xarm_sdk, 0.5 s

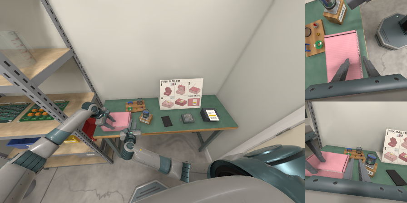R 582 -18 974, 91 -23 -35, -24 -97 -1, 18. L 648 146 905, 4 -28 -96, -97 24 -11, 54. Base. Head -18 46. Camera 132 -23 1636, 66 -21 -72, -31 -95 0
right.set_servo_cartesian([582.4, -17.5, 973.9, -178.8, -69.7, -15.3])
right.set_gripper_position(119)
left.set_servo_cartesian([647.6, 146.2, 904.7, -173.6, -15.1, -105.4])
left.set_gripper_position(362)
base.move(0.0, 0.0, 0.0)
head.move(-17.9, 46.1)

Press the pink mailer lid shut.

right.set_servo_cartesian([558.4, -94.1, 971.2, -207.1, -68.6, 14.3])
left.set_servo_cartesian([647.3, 146.5, 948.2, -173.4, -15.9, -101.9])
left.set_gripper_position(359)
base.move(0.0, 0.1, 0.0)
